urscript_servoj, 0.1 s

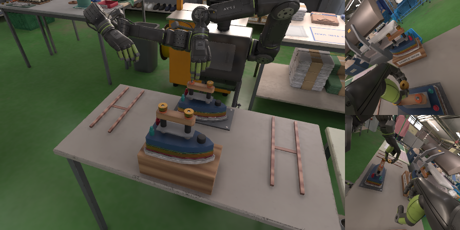R joints 120 65 -91 81 138 -89 -42, 438 -302 252, -3 20 -98, 33 93 18, 20, tips 16 22 106, 17 71 107, 6 44 74, -10 41 66, -22 39 59. L joints 146 4 -106 102 107 -83 106, 388 -43 217, 1 0 -100, -96 -30 -1, 19, tips 15 -29 124, 23 -64 126, 6 -63 125, -10 -43 56, -22 -42 51. Torso joints 235. Base. Camera 1165 142 667, -72 -26 -64, -34 94 0
servoj([2.0895, 1.1408, -1.5894, 1.4119, 2.4069, -1.5468, -0.7375]) # right
rq_move(201) # right
set_thumb([0.016, 0.022, 0.106]) # right
set_index([0.017, 0.071, 0.107]) # right
set_middle([0.006, 0.044, 0.074]) # right
set_ring([-0.010, 0.041, 0.066]) # right
set_little([-0.022, 0.039, 0.059]) # right
servoj([2.5408, 0.0773, -1.8516, 1.7743, 1.8657, -1.4455, 1.8473]) # left
rq_move(204) # left
set_thumb([0.015, -0.029, 0.124]) # left
set_index([0.023, -0.064, 0.126]) # left
set_middle([0.006, -0.063, 0.125]) # left
set_ring([-0.010, -0.043, 0.056]) # left
set_little([-0.022, -0.042, 0.051]) # left
set_torso([0.235])
set_base([0.000, 0.000, 0.0000])

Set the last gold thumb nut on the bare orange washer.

servoj([2.0898, 1.1401, -1.5894, 1.4128, 2.4064, -1.5457, -0.7366]) # right
set_index([0.016, 0.071, 0.107]) # right
set_middle([0.006, 0.044, 0.073]) # right
set_little([-0.021, 0.039, 0.059]) # right
servoj([2.5640, 0.0353, -1.8122, 1.7806, 1.9136, -1.4780, 1.9088]) # left
rq_move(244) # left
set_thumb([0.016, -0.047, 0.119]) # left
set_index([0.022, -0.054, 0.122]) # left
set_middle([0.005, -0.054, 0.122]) # left
set_little([-0.021, -0.041, 0.051]) # left
set_base([0.000, 0.000, 0.0001])
